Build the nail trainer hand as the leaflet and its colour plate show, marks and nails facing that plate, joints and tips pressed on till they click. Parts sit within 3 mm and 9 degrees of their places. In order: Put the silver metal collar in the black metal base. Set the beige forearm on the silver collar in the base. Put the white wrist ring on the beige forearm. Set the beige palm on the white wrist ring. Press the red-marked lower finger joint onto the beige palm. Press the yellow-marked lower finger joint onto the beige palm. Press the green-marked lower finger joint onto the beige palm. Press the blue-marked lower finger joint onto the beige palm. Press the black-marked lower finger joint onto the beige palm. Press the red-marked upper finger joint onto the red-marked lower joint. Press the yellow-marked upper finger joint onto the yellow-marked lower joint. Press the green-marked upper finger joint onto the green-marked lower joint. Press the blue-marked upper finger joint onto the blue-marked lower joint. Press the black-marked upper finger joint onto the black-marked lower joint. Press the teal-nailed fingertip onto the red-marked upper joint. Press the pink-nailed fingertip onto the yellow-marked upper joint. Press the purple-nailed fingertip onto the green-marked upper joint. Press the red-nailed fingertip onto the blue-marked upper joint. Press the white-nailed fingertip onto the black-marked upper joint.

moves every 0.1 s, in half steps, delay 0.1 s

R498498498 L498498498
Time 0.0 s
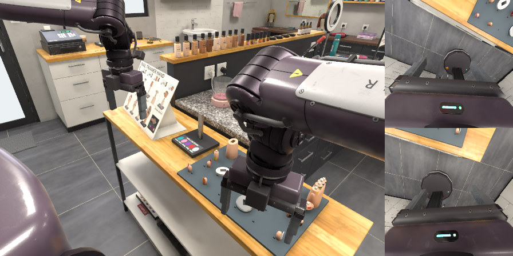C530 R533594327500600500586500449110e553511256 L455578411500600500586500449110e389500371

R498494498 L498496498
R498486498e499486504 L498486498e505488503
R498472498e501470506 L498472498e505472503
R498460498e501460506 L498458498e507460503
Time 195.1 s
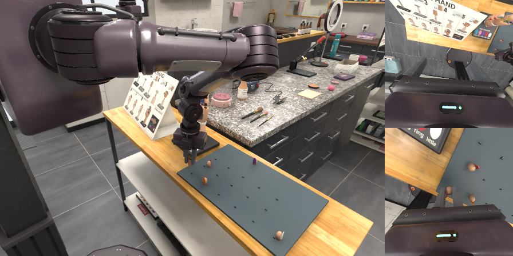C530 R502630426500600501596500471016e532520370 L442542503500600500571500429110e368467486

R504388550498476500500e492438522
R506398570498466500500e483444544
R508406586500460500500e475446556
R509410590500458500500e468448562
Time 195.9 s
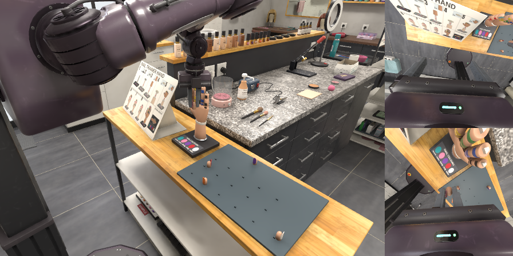C530 R505587459500600500597501525016e518493391 L442542503500600500571500429110e368467486

R510414586502458500500e418448568
R510420580502462498500e416464567
R508434570502466498500
R505460552500474500500
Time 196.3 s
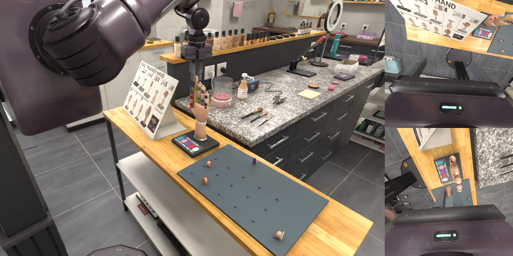C530 R507569478500600500585500552016e501484404 L442542503500600500571500429110e368467486

R504494528500484500500
R502512510502492500500
hold
hold
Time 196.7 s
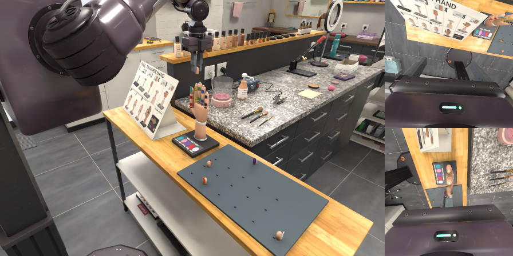C530 R508567485500600500579500561016e497485409 L442542503500600500571500429110e368467486

hold
R499500496
R499508496
R499524496500502500500
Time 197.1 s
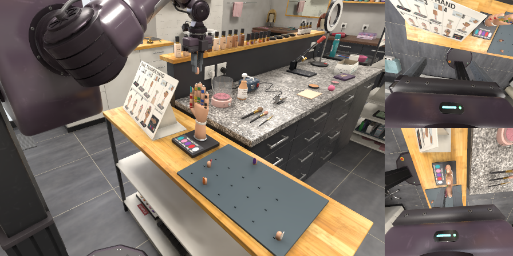C530 R508567485500600500579500561016e497486409 L442542503500600500570500429110e368467486

R501532496500504500500
R501532496
R501526494
R499520494
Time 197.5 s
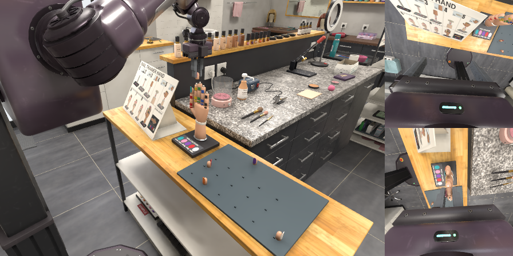C530 R508574485500600500580500560016e499489409 L442542503500600500571500429110e368467486

R499514496
R497514496
R499510496
hold
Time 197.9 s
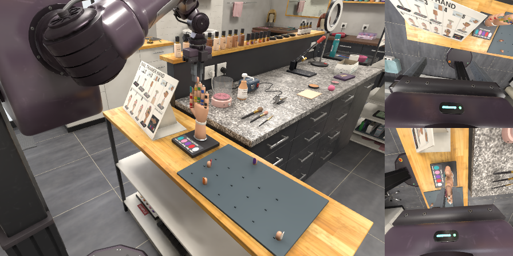C530 R508577485500600500580500560016e499491410 L442542503500600500571500429110e368467486

R501508494
hold
hold
R501500494
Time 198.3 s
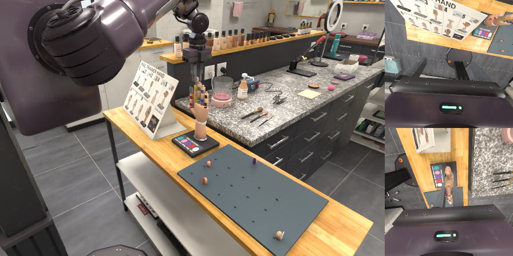C530 R508577485500600501580500560016e500491410 L442542503500600500571500429110e368467486

R501494494
R501494494
R501496494
R501504494
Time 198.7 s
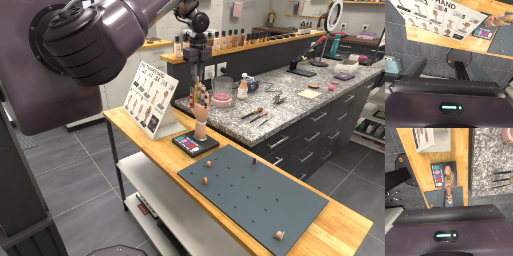C530 R509576485500600500580500560016e500490409 L442542503500600500571500429110e368467486

R501510494
R499508494
hold
R501508496
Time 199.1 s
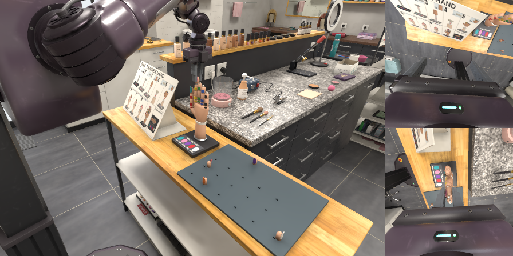C530 R508577484500600501580499560016e500491409 L441542502500600500571500429110e368467486

hold
hold
R501500494
R501494494
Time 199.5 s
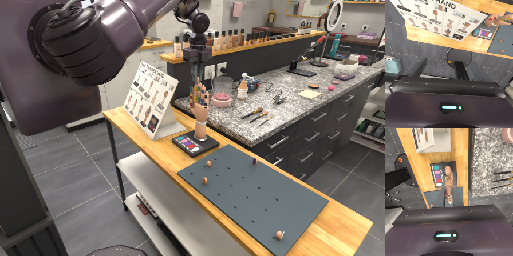C530 R509577484500600500580500560016e500491409 L442542503500600500571500429110e368467486

R501494496
R502496498
R499504496
R499512496
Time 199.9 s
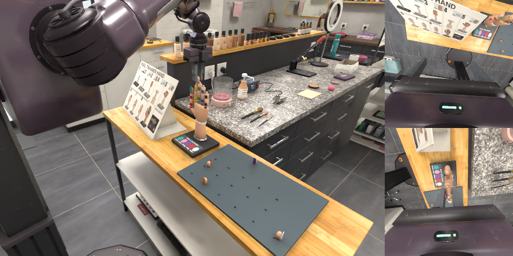C530 R509576485500600500580500560016e500491410 L442542503500600500570500429110e368467486

hold
R501508494
hold
hold
